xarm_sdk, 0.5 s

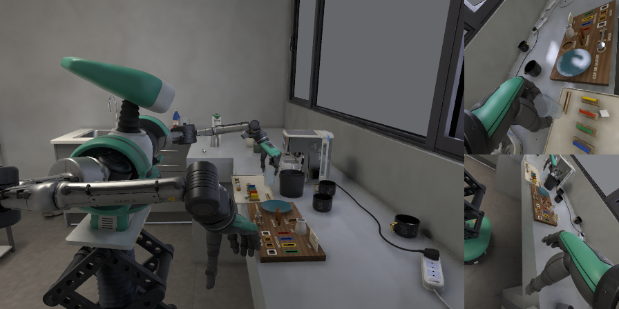R 330 -423 1041, 0 0 -100, 51 86 0, 96, tips 15 -12 123, 21 106 124, 4 106 125, -13 107 122, -28 104 102. L 568 366 973, 0 0 -100, -70 71 0, 30, tips 15 -15 124, 15 -77 125, 6 -44 64, -9 -41 57, -21 -41 52. Base. Camera 306 -933 1395, 6 97 -25, 100 -6 1
right.set_servo_cartesian([329.8, -422.7, 1041.3, -179.9, -0.1, 149.6])
right.set_gripper_position(850)
right.move_thumb(15.0, -12.1, 123.1)
right.move_index(21.1, 105.7, 124.2)
right.move_middle(4.0, 106.3, 125.3)
right.move_ring(-12.5, 106.7, 121.6)
right.move_little(-28.1, 104.4, 102.2)
left.set_servo_cartesian([567.7, 366.3, 973.5, 179.8, 0.0, -135.4])
left.set_gripper_position(267)
left.move_thumb(15.2, -15.2, 124.2)
left.move_index(14.5, -76.8, 125.4)
left.move_middle(6.3, -43.9, 64.2)
left.move_ring(-9.5, -41.3, 56.8)
left.move_little(-21.3, -41.0, 52.0)
base.move(0.0, 0.0, 0.0)

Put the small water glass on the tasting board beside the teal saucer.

right.set_servo_cartesian([329.7, -422.9, 1041.3, -179.9, -0.1, 149.6])
right.move_thumb(14.9, -12.0, 123.1)
right.move_index(21.1, 105.6, 124.2)
right.move_ring(-12.6, 106.7, 121.6)
left.set_servo_cartesian([588.1, 234.6, 978.3, 179.9, -0.1, -135.4])
left.set_gripper_position(137)
left.move_thumb(15.2, -30.2, 122.2)
left.move_index(16.1, -62.0, 123.2)
left.move_middle(6.3, -44.9, 62.5)
left.move_ring(-10.0, -41.9, 56.2)
left.move_little(-21.2, -41.5, 51.5)
base.move(-0.1, 0.2, 0.0)
